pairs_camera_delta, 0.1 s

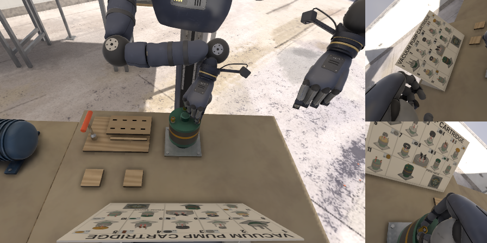R 53 -9 671, -6 68 73, -48 62 -62, 1, tips 15 36 124, 16 58 126, 6 45 62, -10 43 56, -22 41 50. L 303 -48 522, -7 66 74, 62 -56 55, 15, tips 17 -26 106, 17 -68 108, 7 -44 74, -10 -40 66, -21 -39 59. Base. Camera 1490, 6 -66 -75

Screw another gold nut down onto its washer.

R: position x=+0 y=-1 z=-1 rotation rx=-0.5 ry=+5.0 rz=+6.7 grip=-1 thumb thumb_x=+3 thumb_y=+17 thumb_z=-6 index index_x=+3 index_y=-18 index_z=-7 middle middle_x=+0 middle_y=+0 middle_z=+0 ring ring_x=+0 ring_y=+0 ring_z=+0 little little_x=+0 little_y=+0 little_z=+0 | L: position x=+0 y=+0 z=+0 grip=+1 thumb thumb_x=+0 thumb_y=+1 thumb_z=+1 index index_x=+0 index_y=+0 index_z=+0 middle middle_x=+0 middle_y=+0 middle_z=+0 ring ring_x=+0 ring_y=+1 ring_z=+0 little little_x=+0 little_y=+0 little_z=+0 | base forward=+0 left=+0 turn_left=+0.0
